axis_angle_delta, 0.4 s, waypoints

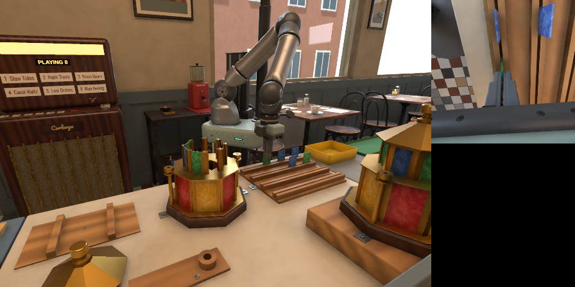R 284 288 56, 0 0 -100, 60 80 0, 2. Base. Camera 1059 485 362, -84 -45 -32, -46 89 -2

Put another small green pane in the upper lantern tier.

position: 1.9 -0.2 7.1; rotation: 0.10 -0.07 0.99 1.3; gripper: 0.0
base: 0.0 0.0 0.0
